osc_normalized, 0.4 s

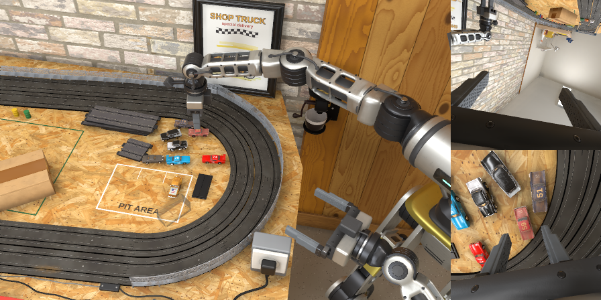R 320 -716 61, 0 0 -100, -58 -81 0, 48. L 383 -153 273, 33 -94 0, 94 33 0, 110. Camera 832 222 1083, -37 -56 -74, -83 55 0

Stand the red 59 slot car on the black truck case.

[-0.004, 0.012, -0.056, 0.001, -0.001, 0.031, 0.27, 0.000, 0.000, 0.000, 0.000, 0.000, 0.000, -1.00]
